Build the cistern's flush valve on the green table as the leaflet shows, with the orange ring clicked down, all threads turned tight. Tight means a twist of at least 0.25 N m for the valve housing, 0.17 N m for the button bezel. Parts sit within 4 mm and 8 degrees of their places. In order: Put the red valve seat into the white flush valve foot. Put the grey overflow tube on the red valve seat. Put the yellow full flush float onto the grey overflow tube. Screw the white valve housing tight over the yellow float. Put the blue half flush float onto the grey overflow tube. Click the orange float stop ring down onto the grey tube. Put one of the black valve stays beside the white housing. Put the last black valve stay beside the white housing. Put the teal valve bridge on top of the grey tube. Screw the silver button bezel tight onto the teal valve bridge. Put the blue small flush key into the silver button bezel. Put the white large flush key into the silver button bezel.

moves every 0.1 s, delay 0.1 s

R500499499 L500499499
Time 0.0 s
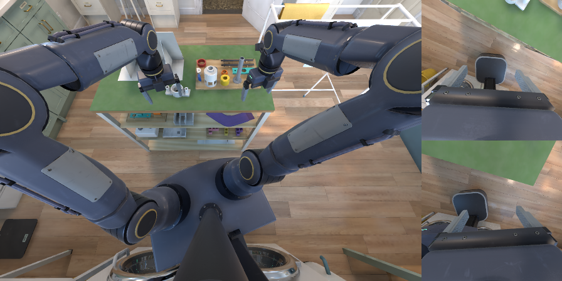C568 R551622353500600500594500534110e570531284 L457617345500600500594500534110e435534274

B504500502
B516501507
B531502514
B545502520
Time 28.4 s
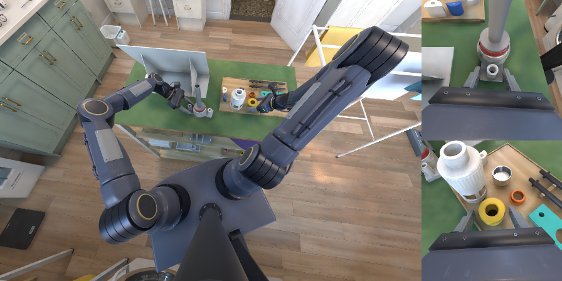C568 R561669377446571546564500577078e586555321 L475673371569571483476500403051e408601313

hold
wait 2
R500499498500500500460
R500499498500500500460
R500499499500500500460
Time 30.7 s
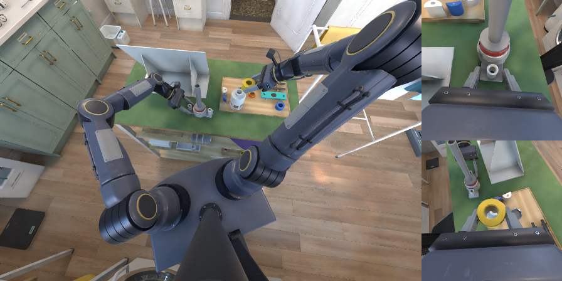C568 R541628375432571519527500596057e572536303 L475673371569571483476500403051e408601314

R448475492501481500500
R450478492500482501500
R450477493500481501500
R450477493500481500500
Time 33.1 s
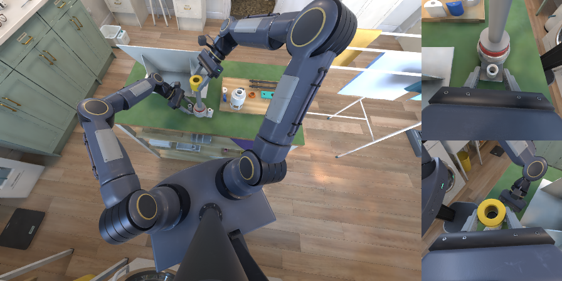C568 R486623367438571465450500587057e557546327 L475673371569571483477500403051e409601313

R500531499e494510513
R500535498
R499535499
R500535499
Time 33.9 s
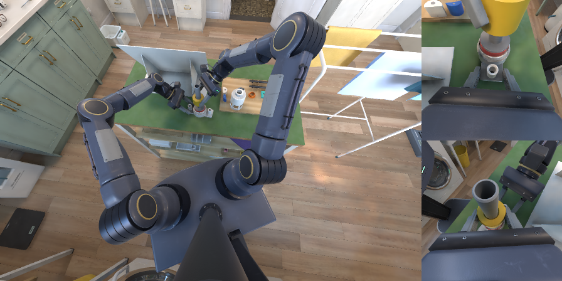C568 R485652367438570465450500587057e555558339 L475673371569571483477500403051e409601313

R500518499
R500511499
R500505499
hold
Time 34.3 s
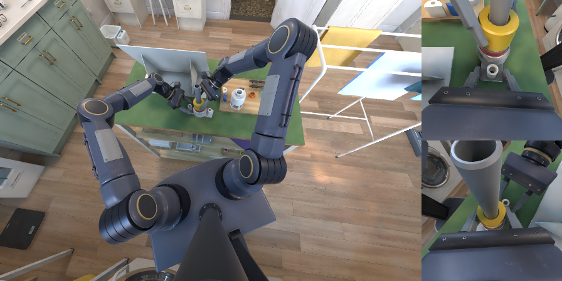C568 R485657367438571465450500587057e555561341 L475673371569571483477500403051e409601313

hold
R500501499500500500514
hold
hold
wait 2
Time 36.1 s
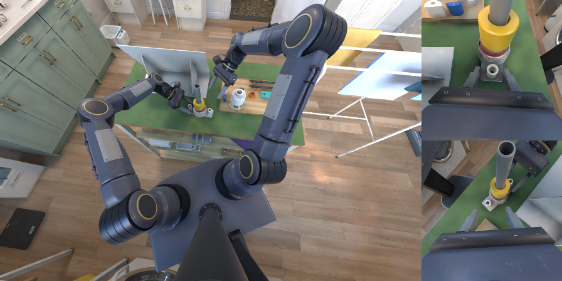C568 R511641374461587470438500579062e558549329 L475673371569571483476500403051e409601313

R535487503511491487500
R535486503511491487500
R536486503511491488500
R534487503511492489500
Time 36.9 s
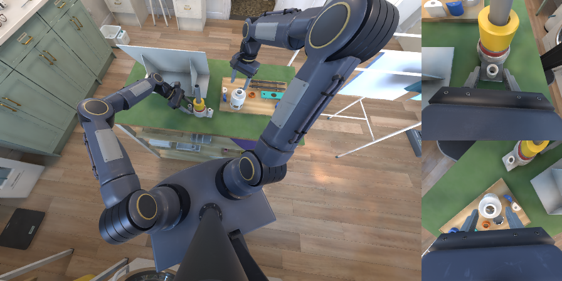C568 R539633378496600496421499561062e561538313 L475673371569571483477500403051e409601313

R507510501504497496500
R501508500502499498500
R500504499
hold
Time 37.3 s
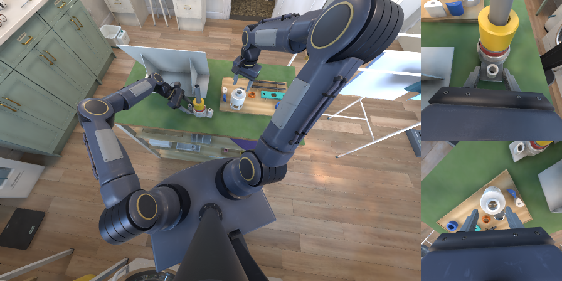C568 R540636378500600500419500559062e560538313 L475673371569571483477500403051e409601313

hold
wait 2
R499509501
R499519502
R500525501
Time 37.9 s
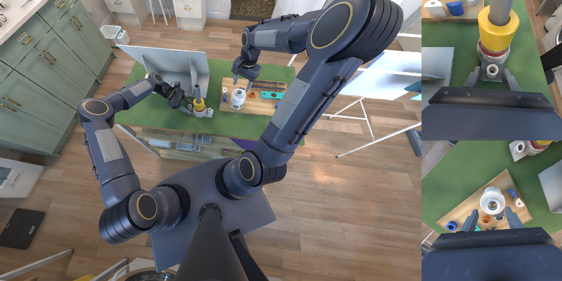C568 R540639379500600500419500559062e560539316 L475673371569571483477500403051e408601313

R500522500
R500517499
R500511499
hold
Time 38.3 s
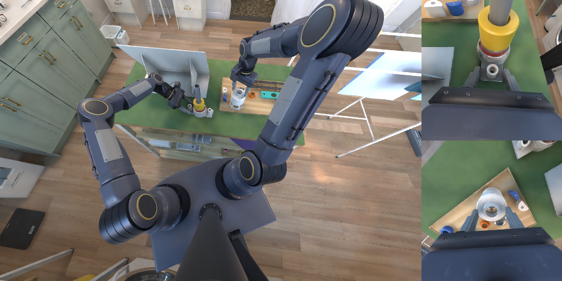C568 R540648379500600500419500559062e559541320 L475673371569571483477500403051e408601313

hold
hold
R499499499500500500460
R499499499500500500460
R500499499500500500460
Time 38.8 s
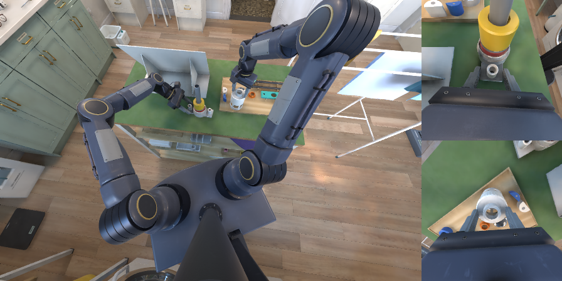C568 R540648379500600500419500559062e559541320 L475673371569571483477500403051e408601313

hold
R500499499500500500460
R500500499500500500461
hold
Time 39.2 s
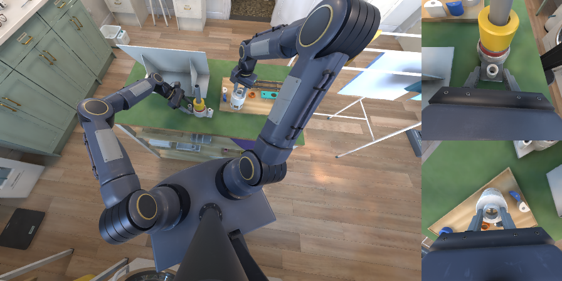C568 R540648379500600500419500559039e559541320 L475673371569571483477500403051e409601313

hold
R499493499500499500500
R499481499500497500500
R495466499501494500500
R490455497500491500500
R483450495500487500500
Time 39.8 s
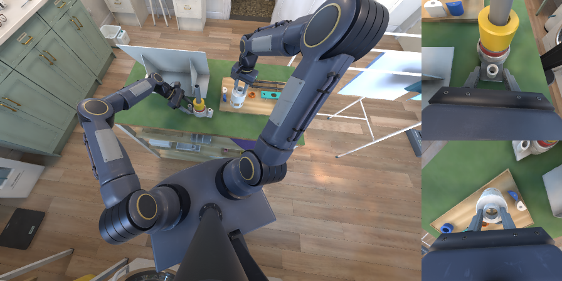C568 R539639379500600500416500554039e560538314 L475673371569571483476500403051e408601313

R475452494500485500500
R468455492500483500500
R462458491500482500500
R460461491500482500500
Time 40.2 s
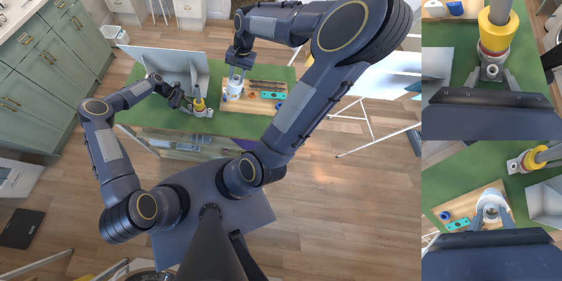C568 R528619376500600500406500533039e559535309 L475673371569571483476500403051e409601313

R460463491499483500500
R459462490499482501500
R459462490500482501500
R459462490500482500500
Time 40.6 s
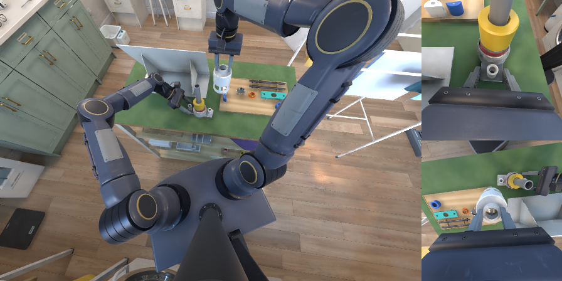C568 R511603373500600500400500508039e555534309 L475673371569571483477500403051e409601313

R459462491500482500500
R461466491500482500500
R466474492500483500500
R472487493500485500500
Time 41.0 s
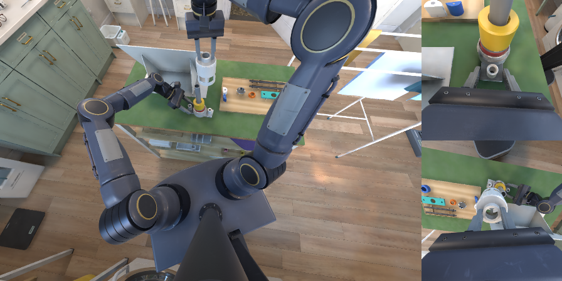C568 R494589369500600500402500482039e547536313 L475673371569571483477500403051e409601313

R482505495500489500500
R491515497500492501500
R497515498500496501500
R500509499
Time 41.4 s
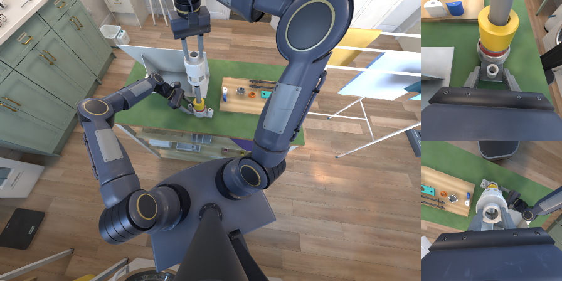C568 R488591368500600499406500467039e545536315 L475673371569571483477500403051e409601313

R500504499500499500500
hold
hold
hold
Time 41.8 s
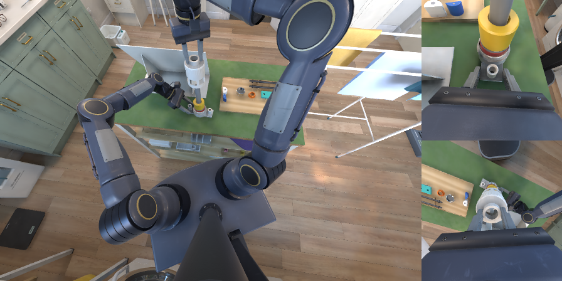C568 R487593368500600499406500466039e546537315 L475673371569571483477500403051e409601313

hold
R501509498e498499498
R501518498
R501519498
R501515499
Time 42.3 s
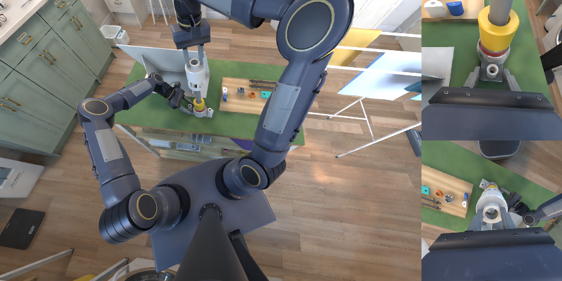C568 R488598368500600499406500466039e545536315 L475672371569571483477500403051e409601313

R501518499
R500525499
R500531499
R500533499
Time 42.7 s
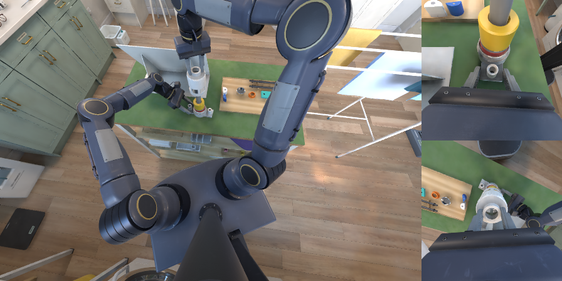C568 R488609368500600499406500466039e545537316 L475672371569571483477500403051e409601313

R501533499
R501531499
R500524499
R500517499501500500500
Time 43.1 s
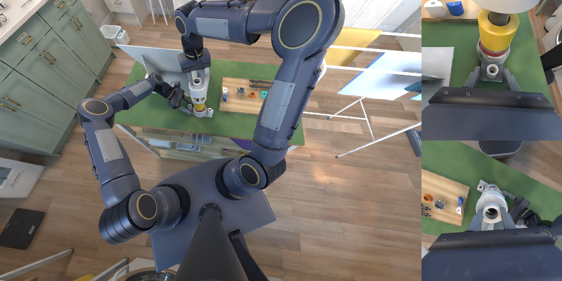C568 R488622368500600499406500466039e545539319 L475672371569571483477500403051e409601313

R500516499
R501523498
R500530499
R500533499
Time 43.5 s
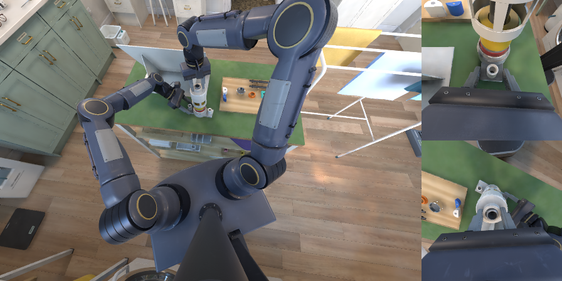C568 R488631368500600500406500466039e543541322 L475672371569571483477500403051e409601313

R500529499
R500521499
R500514499
R501510499
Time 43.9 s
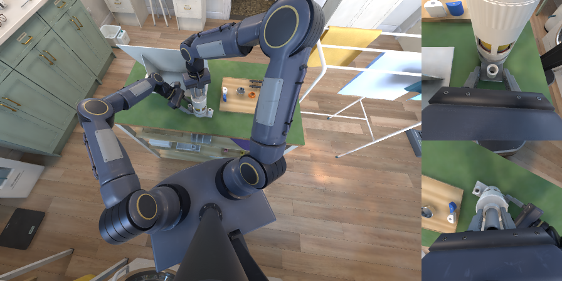C568 R488641368500600500406500466039e541543326 L475672371569571483477500403051e409601313

hold
hold
R501503499499514500500
R501503499499528500500
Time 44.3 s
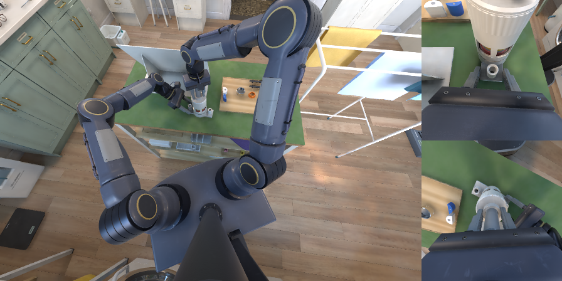C568 R488642368500600500404500472039e541544326 L475673371569570483477500403051e409601314

R501503498500541500500
R501503499500550500500
R501503499499555500500
R501503499500557500500e484496492
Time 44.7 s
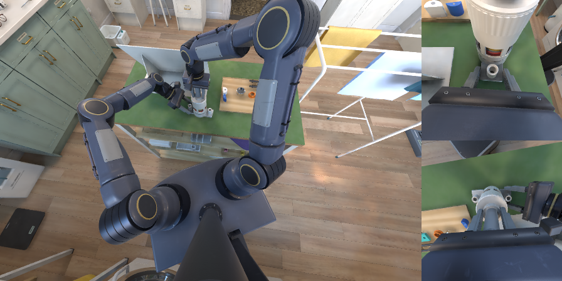C568 R488642368500600500407500538039e537542323 L475673371569570483477500403051e409601314

R501502499500556500500
R501502499500556500500
R501502499500555500500
R501502499500556500500
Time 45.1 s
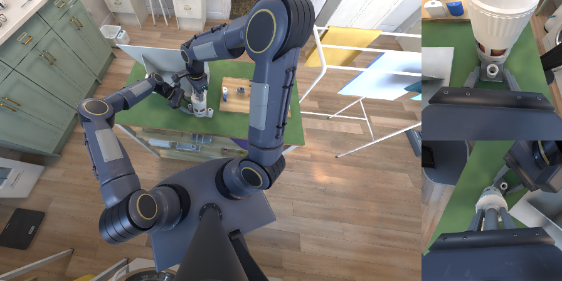C568 R488642368500600500462500592039e532540319 L475672371569570483477500403051e409601314

R501502499500556500500
R501502499500556500500
R501502499500554500500e481498491
R501502499500555500500
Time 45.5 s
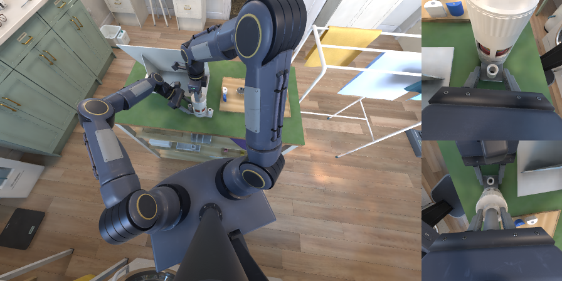C568 R488642368500600500539500592039e526539316 L475673371569570483477500403051e409601314

R501502499500556500500
R501501499500555500500
R501501499500556500500
R501501499500556500500
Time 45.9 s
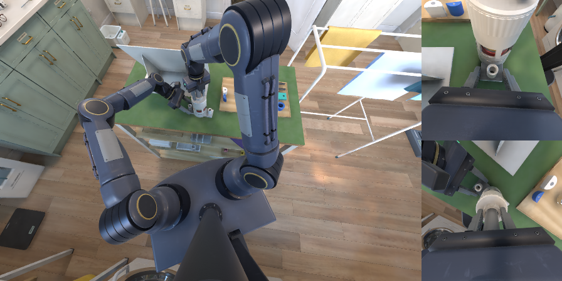C568 R488643368500600500593500537039e519538311 L475673371569570483477500403051e409601314

R501501499500556500500
R501501499500556500500e477505490
R501501499500555500500
R501501499500556500500
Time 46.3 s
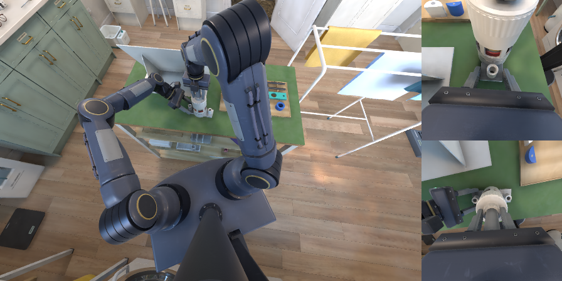C568 R488642368500600500591500458039e510539307 L475672371569570483477500403051e409601314

R501501499500555500500
R501500499500555500500
R501500499500556500500
R502500499500553500500e476511491
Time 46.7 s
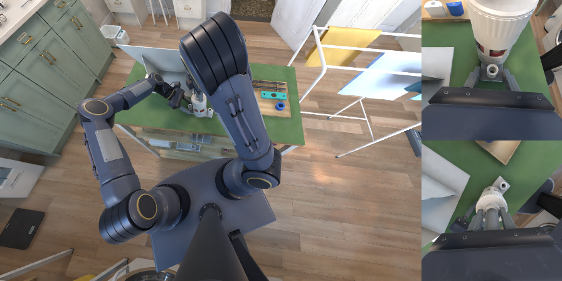C568 R488643368500600500534500406039e502542303 L475672371569570483477500403051e409601313

R502500499500546500500
R501500499500537499500
R501499499500529499500
R501499499500521500513
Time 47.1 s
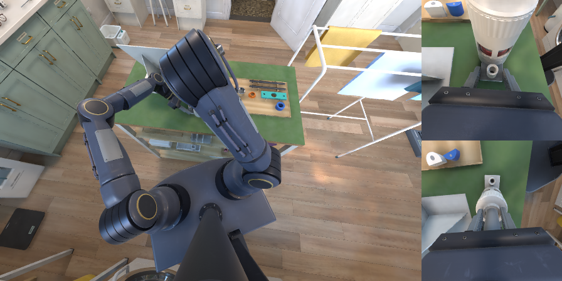C568 R488643368500600500478500402039e495545300 L475672371569570483477500403051e409601313

R501499499500512500500
hold
R501499499
R500499499500498500500
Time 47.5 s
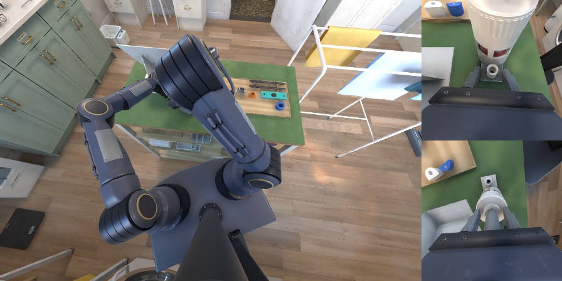C568 R488643368500600500468500405052e494546299 L475672371569570483477500403051e409601313

R500499499500487500500
R500499499500475500500
R501500499500462500500
R501500499500453500500
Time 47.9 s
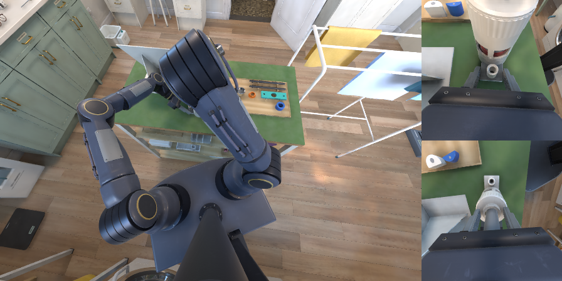C568 R488643368500600500501500400052e498544301 L475672371569570483477500403051e409601313

R501499499500449500500
R500499500500448500500
R500499500500448500500
R500499499500449500500e516496509
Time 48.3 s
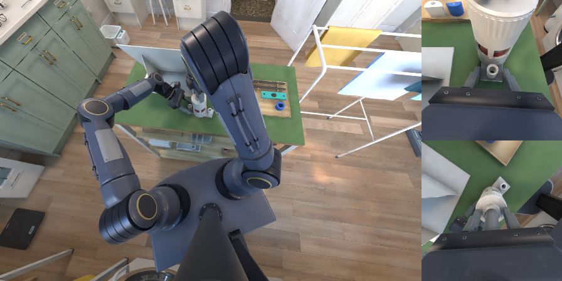C568 R488643368500600500568500427052e507541305 L475672371569570483477500403051e409601313

R500499499500449500500
R501500499500450500500
R501500499500458500500
R501499499500466500500
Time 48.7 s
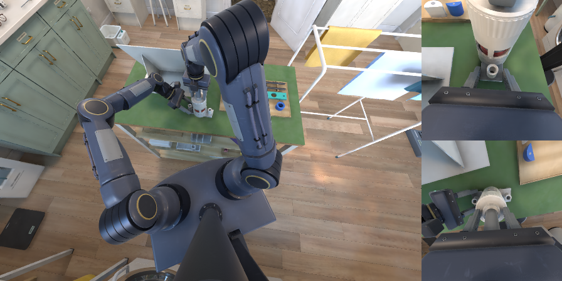C568 R488643368500600500599500488052e514539309 L475672371569570483477500403051e409601313

R500499499500481500500
hold
R500500499500499500500
R500499499500500500460
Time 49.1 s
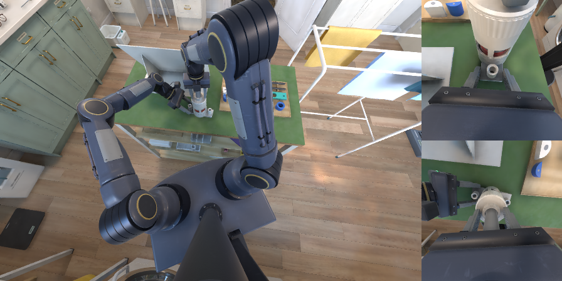C568 R488643368500600500600500506052e516539310 L475672371569570483477500403051e409601313

R500499499500500500460
R501499499500501500460
R501500499500501500460
R501500499500500500490
R501500499500500500490
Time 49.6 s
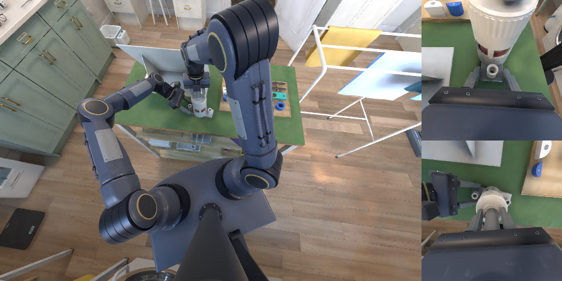C568 R488642368500600500600500506039e516539310 L475672371569570483477500403051e409601313

R501500499500502500490
R501500499500512500500
R501500499500525500500
R501500499500538500500
R501500499500546500500e480504492
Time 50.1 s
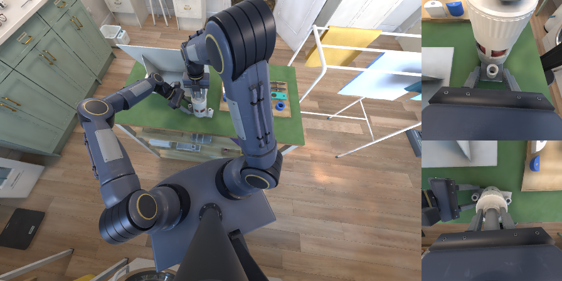C568 R488642368500600500598500482039e513539308 L475672371569570483477500403051e409601313

R501500499500549500500
R501500499500549500500
R501499499500543500500
R501499499500535500500
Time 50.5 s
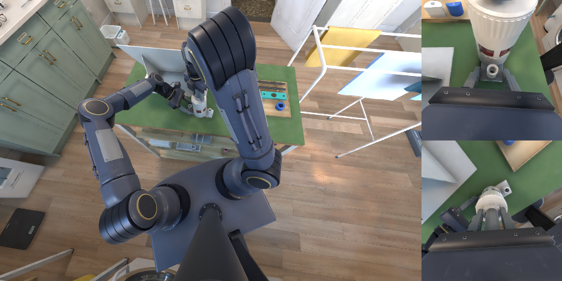C568 R488643368500600500565500424039e505541305 L475673371569570483476500403051e409601314

R501499499500529499500
R500499500500526499500
R500499500500528500500
R500499500501533500500
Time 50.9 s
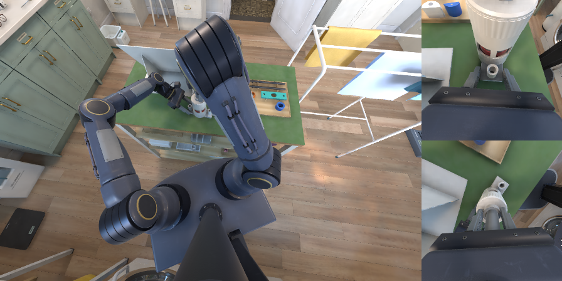C568 R488643368500600499531499405040e501543303 L475673371569570482475500403051e409601314

R500500499500535500500
R500500499500535500490e483510494
R500499500500530500490
R500500500500524500490
